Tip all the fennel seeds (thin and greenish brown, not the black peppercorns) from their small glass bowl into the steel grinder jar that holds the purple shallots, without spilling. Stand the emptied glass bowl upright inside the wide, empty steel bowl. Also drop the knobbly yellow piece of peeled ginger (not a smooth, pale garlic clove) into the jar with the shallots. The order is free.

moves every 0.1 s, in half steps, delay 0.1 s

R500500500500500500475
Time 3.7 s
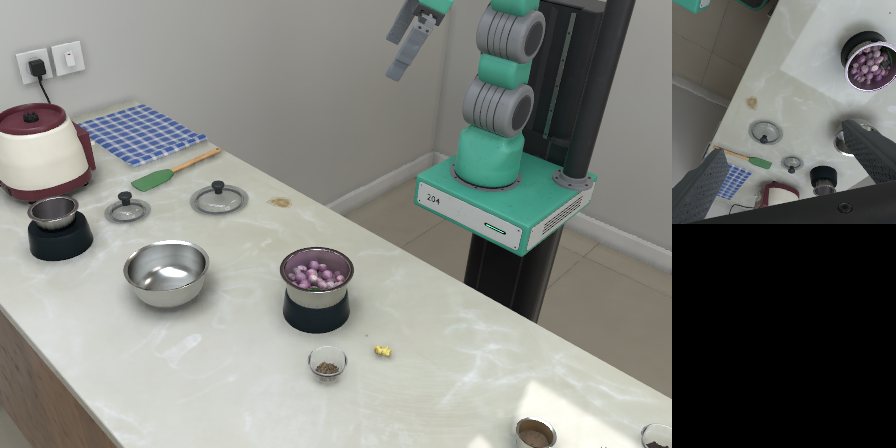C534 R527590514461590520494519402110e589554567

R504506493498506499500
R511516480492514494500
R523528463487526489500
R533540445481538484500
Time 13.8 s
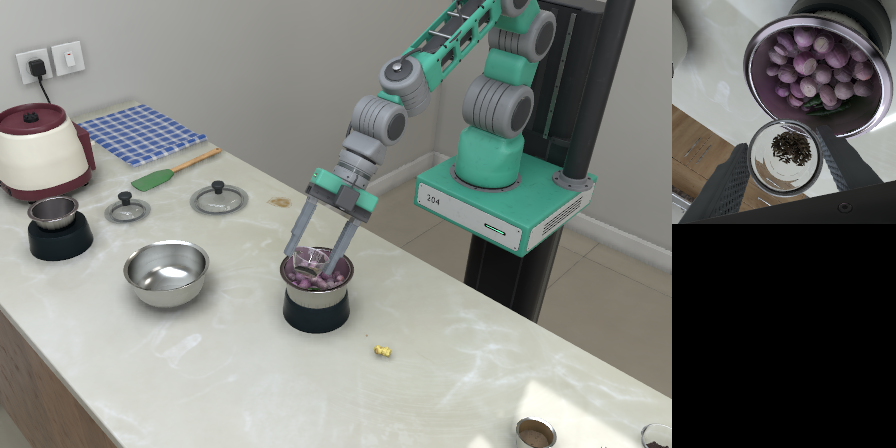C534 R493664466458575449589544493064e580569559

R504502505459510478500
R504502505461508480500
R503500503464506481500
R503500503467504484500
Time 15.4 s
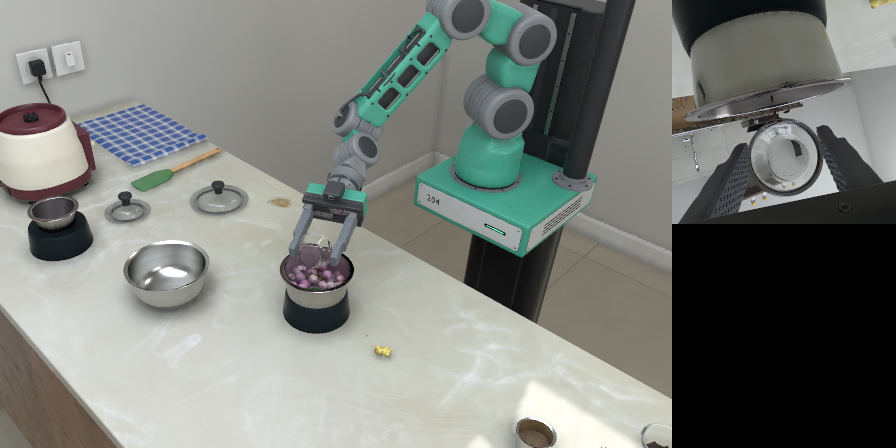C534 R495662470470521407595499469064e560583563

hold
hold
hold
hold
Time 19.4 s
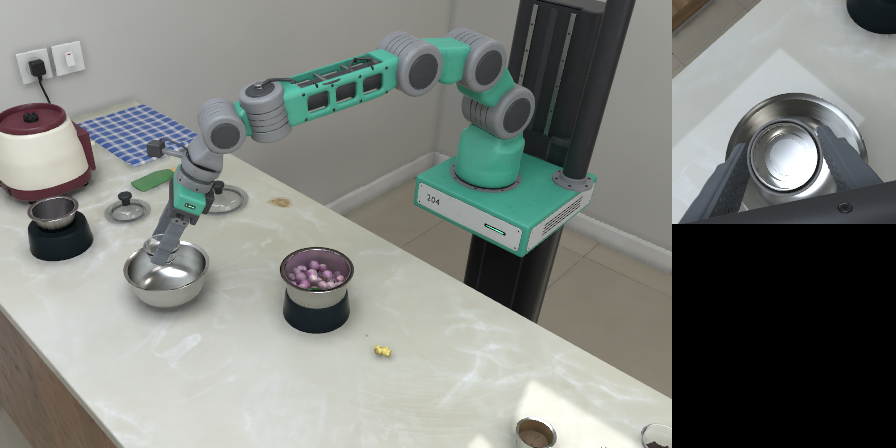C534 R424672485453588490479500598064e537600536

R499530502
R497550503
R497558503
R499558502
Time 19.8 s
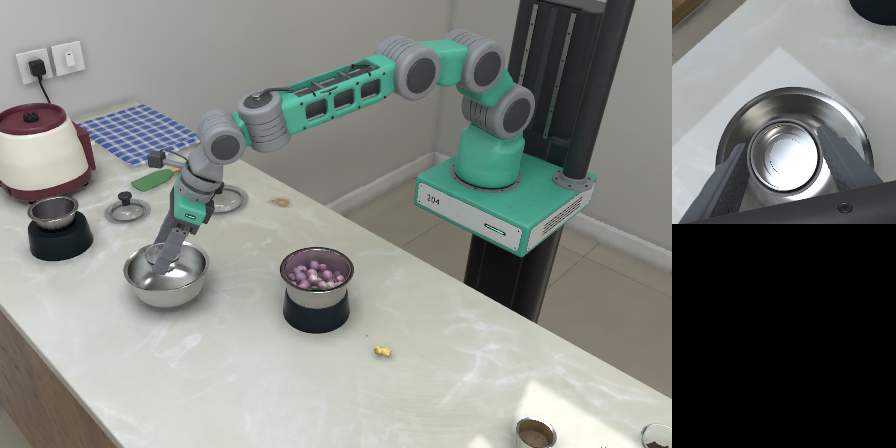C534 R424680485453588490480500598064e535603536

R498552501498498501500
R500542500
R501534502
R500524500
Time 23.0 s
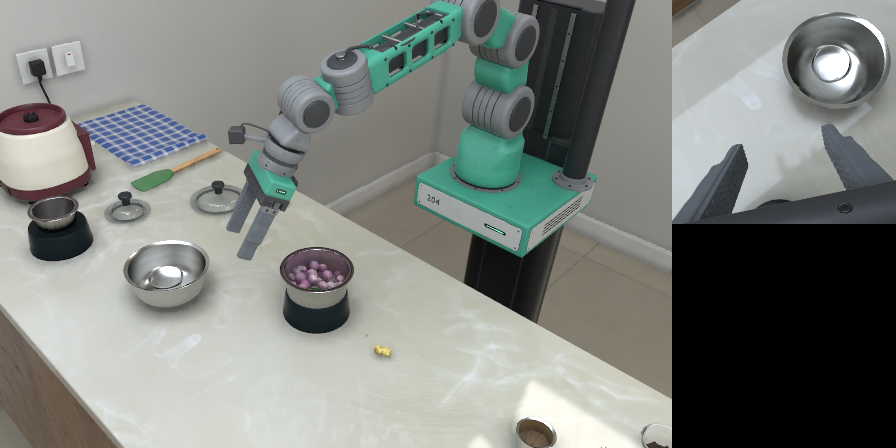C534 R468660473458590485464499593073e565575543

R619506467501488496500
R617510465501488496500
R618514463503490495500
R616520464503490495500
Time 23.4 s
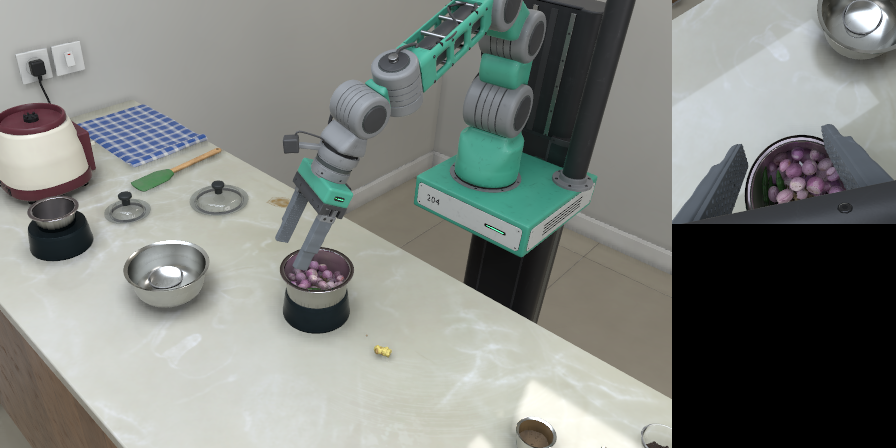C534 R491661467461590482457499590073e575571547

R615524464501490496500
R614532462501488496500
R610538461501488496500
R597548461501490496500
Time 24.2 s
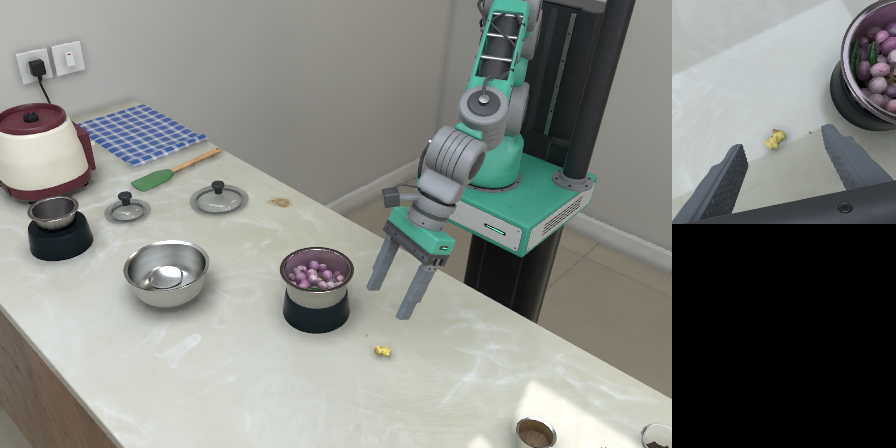C534 R528676452467592480447500585073e583574542

R501536489
R496518495
R497506497
hold
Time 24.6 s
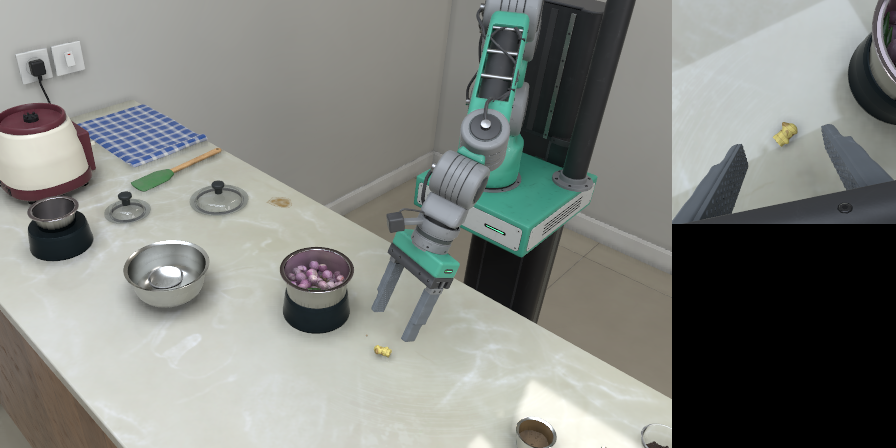C534 R529683450467592479446500584073e582575539

hold
hold
R499498502500494500477
R499500504500488500500
R500500506500482500500
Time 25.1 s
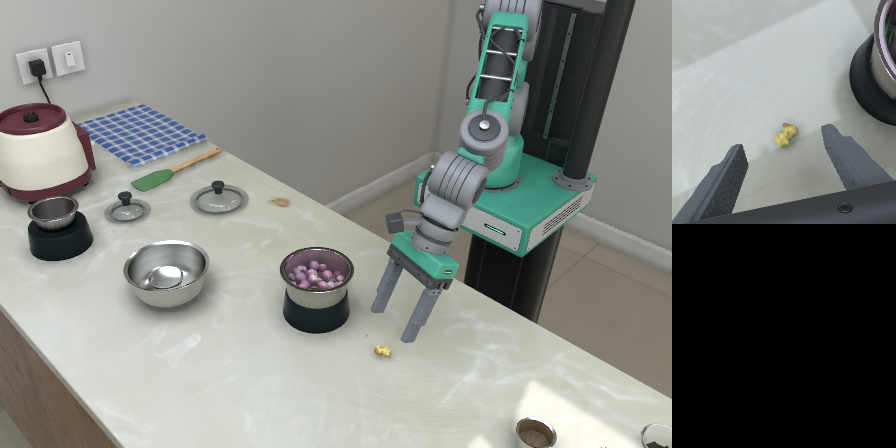C534 R529683450468592478444500583073e582575540

R500502506500478500500
R497504503500478500500
R497508503500478500500
R498512499500478500500
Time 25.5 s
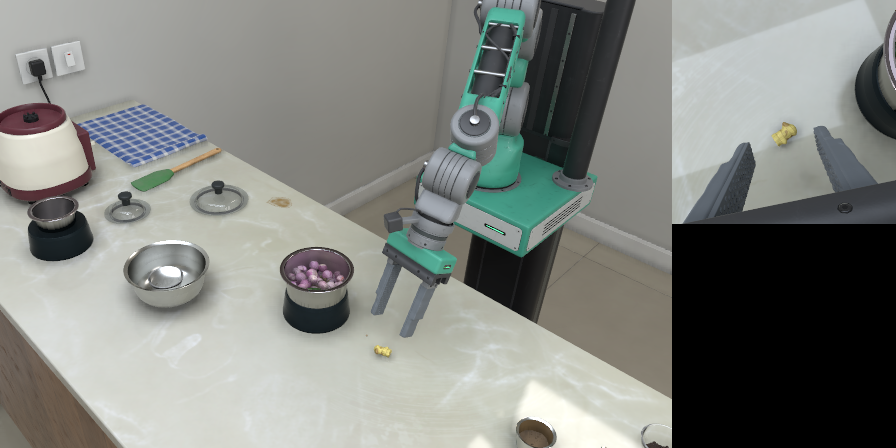C534 R529683451471592474434500575054e581574542

R496518495500476500500
R493530491500480500500
R488540487498486501500
R490542486498492501500
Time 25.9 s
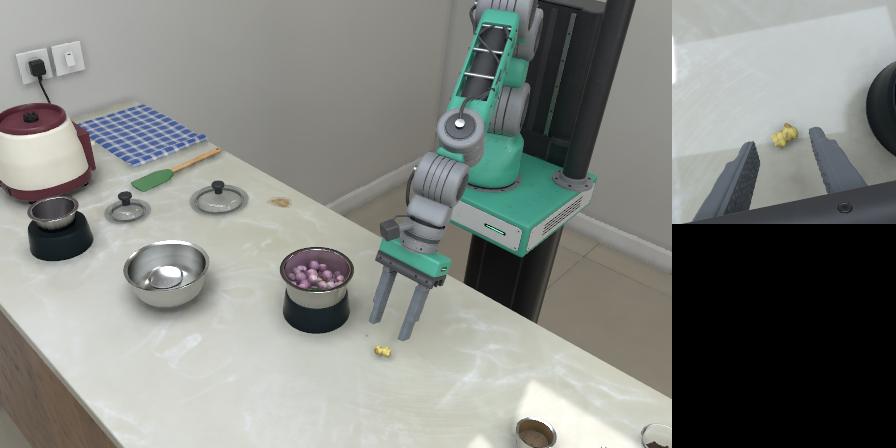C534 R527688450475592470423500564050e578576540

R488538487
R491530490
R494522493
hold
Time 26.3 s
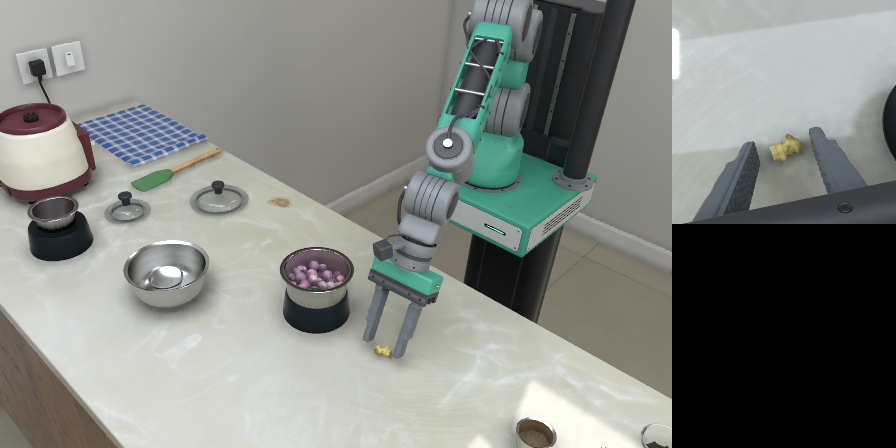C534 R525695447476592469422500562050e576579536

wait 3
R500500500500500500460
R500500500500500500460
R500500500500500500460
hold
hold
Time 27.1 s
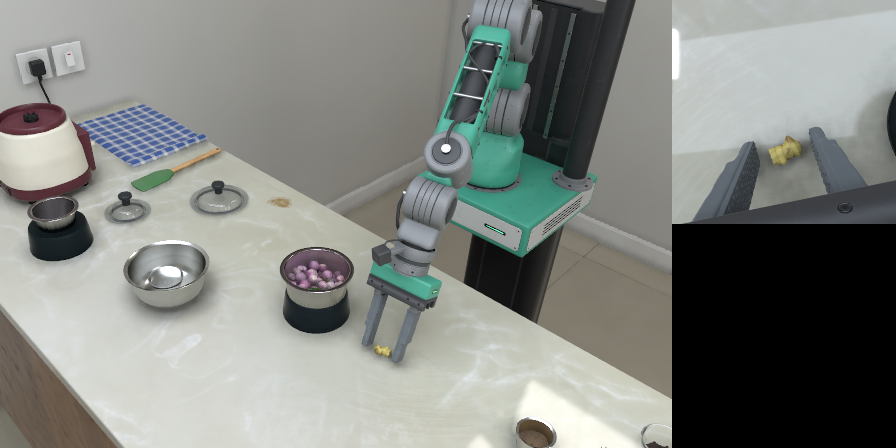C534 R525696447475592469422500562050e576580536

hold
R500500500500500500460
R500500500500500500466
hold
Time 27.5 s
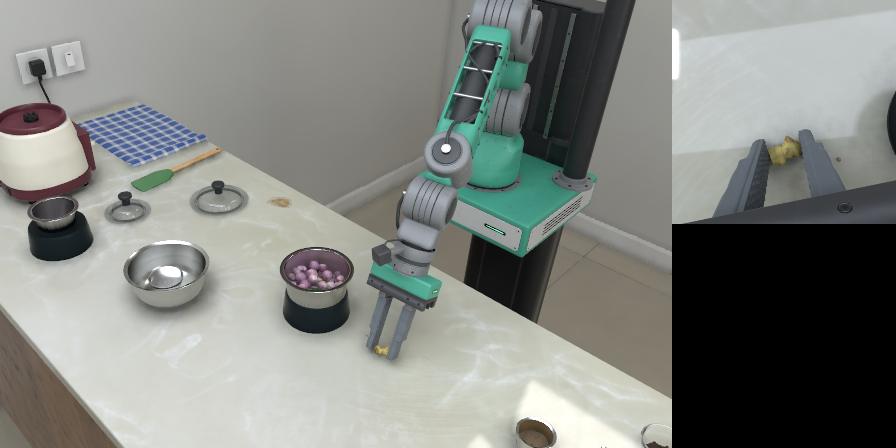C534 R525696447475592469422500562030e576580536

hold
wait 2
R500488500
R500470500
R497444503
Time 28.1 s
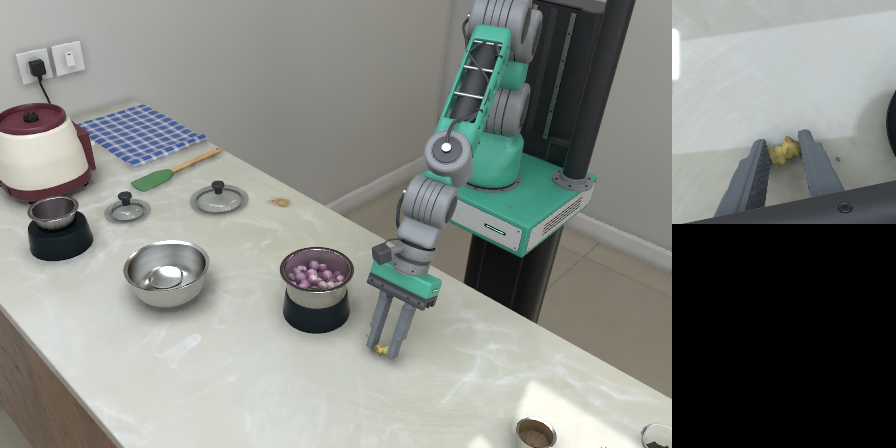C534 R525693447475592469422500562030e576579537

R492424508
R480408518500500500500
R468402527499500502500
R453404540
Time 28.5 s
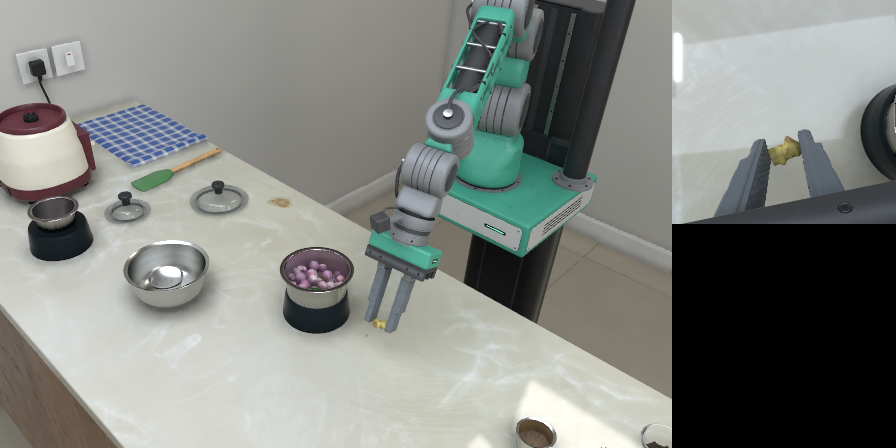C534 R522677450475591468422500562030e579573545

R440416554
R429438565500500500500
R420458572
R420482572498500501500
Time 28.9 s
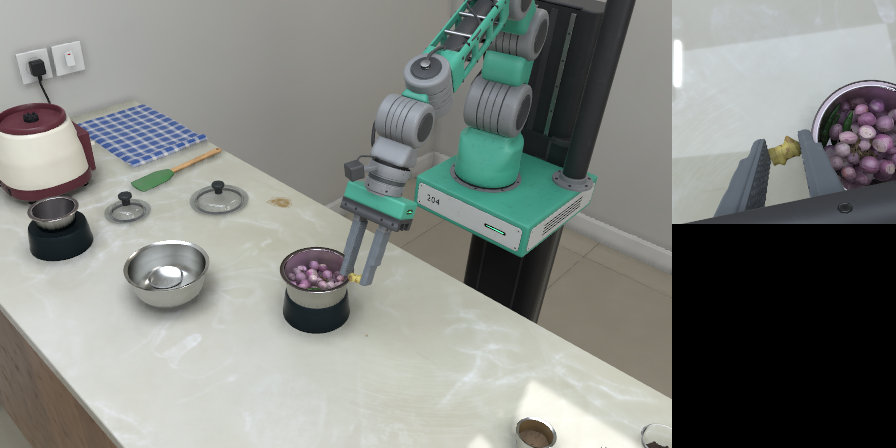C534 R509663462474591467421500562030e579568554

R427506566
R444528553
R458538536
R476538519501500502500
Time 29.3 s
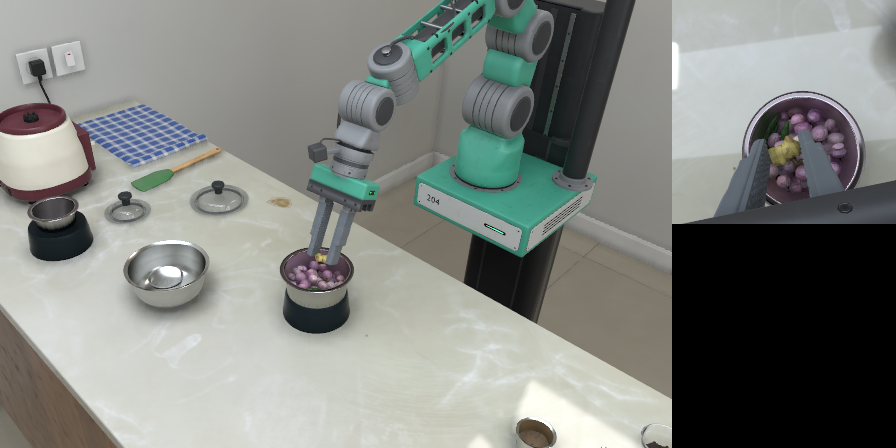C534 R497667473475591466421501562030e576569556

R490530509
R497516503
hold
R500500500
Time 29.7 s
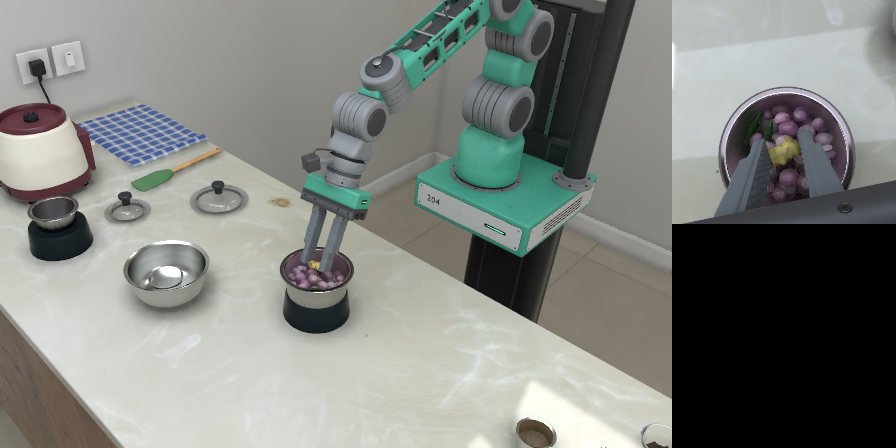C534 R496671474474591467421500562030e575570555

hold
hold
R500500500500500500525
hold
hold
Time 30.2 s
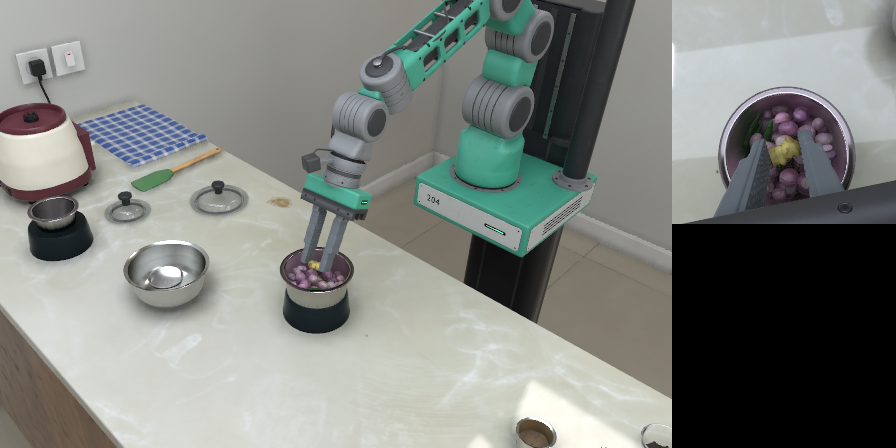C534 R496671474474591467421500562030e575570555

hold
hold
hold
hold
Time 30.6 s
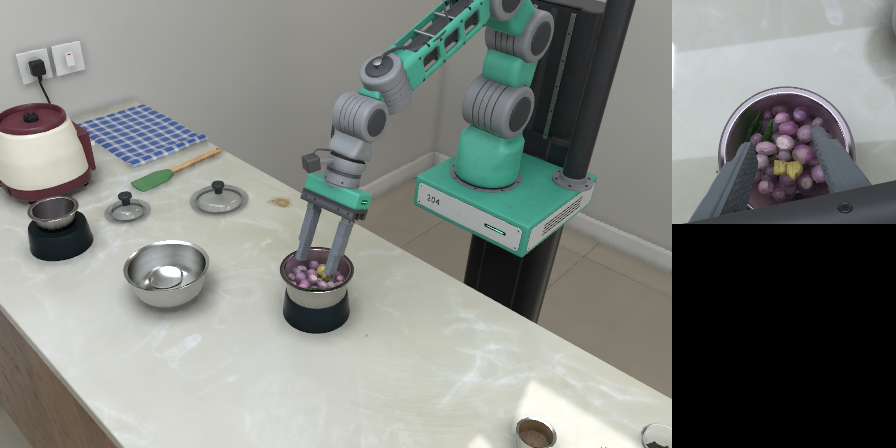C534 R496671474474591467421500562055e575570555

hold
R500492500
R500480500
R504456507
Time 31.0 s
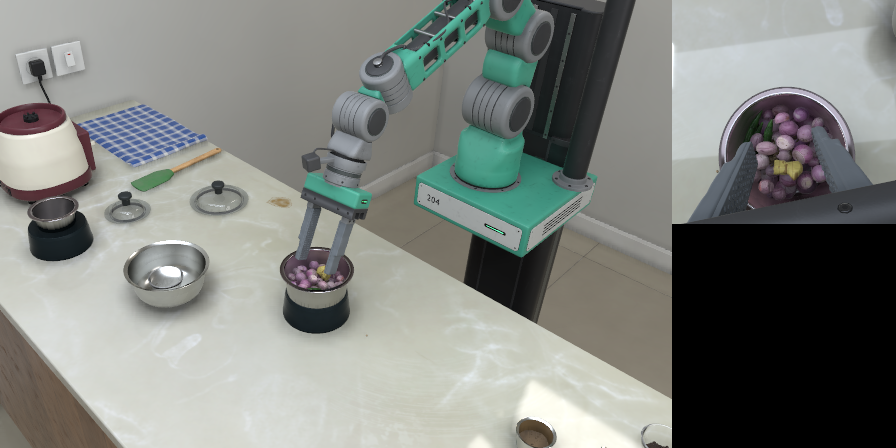C534 R496670474474591467421500562055e575570555

R513434515
R523420529
R533418543
R537428550
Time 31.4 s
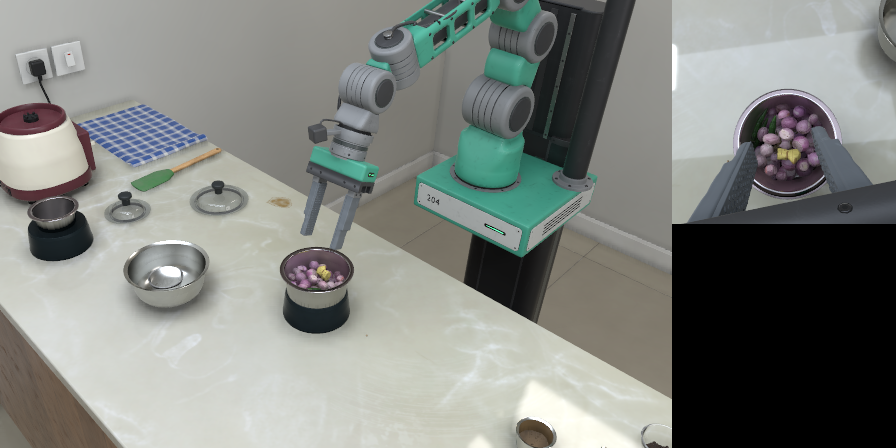C534 R500655479473590466421500562055e583566563

R538444548
R532464539
R522478527
R513488517
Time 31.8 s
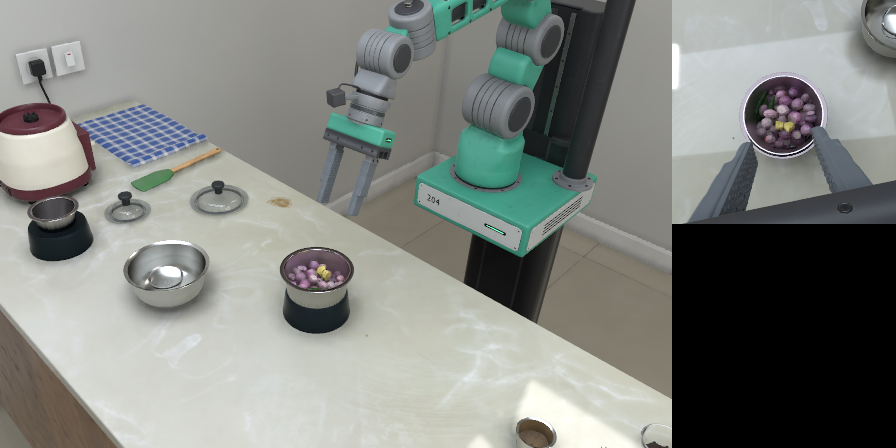C534 R506647487473590466421500562055e592564570

R507496509
hold
hold
hold
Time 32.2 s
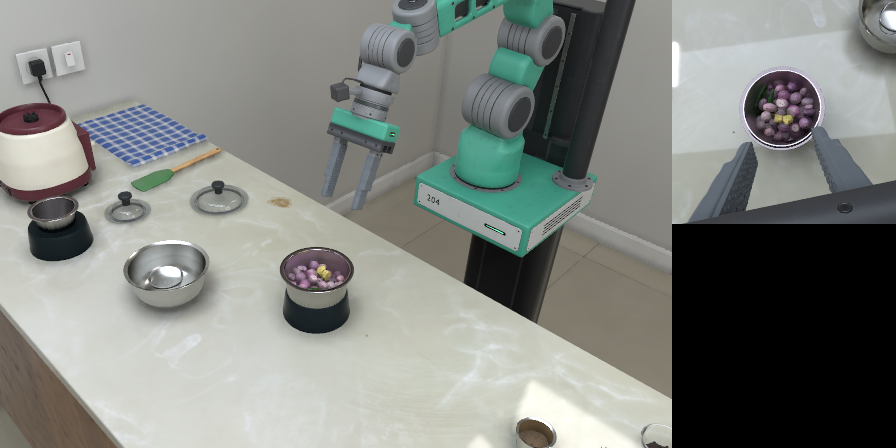C534 R507646488474590467421500562055e592564571

hold
hold
hold
hold
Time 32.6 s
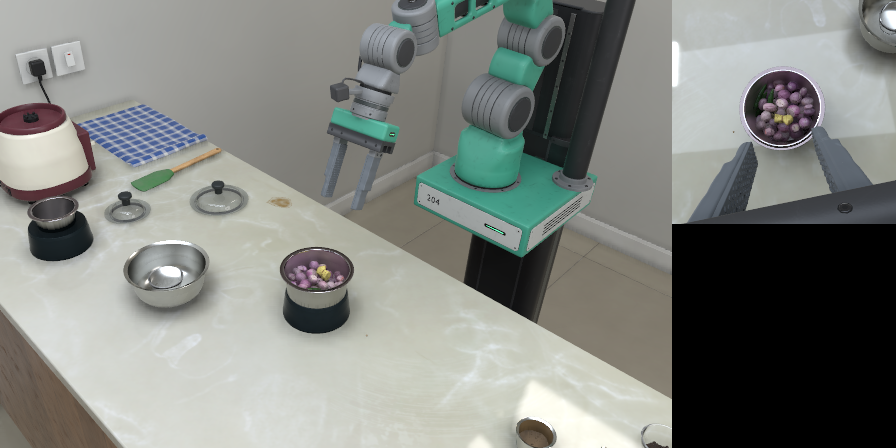C534 R507646488474591467421500562055e592564571

hold
hold
hold
hold
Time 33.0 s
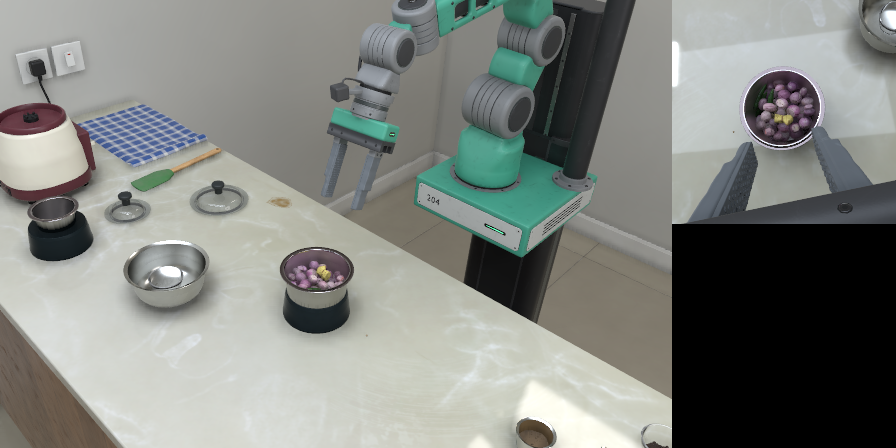C534 R507646488474591467421500562055e592564571

done
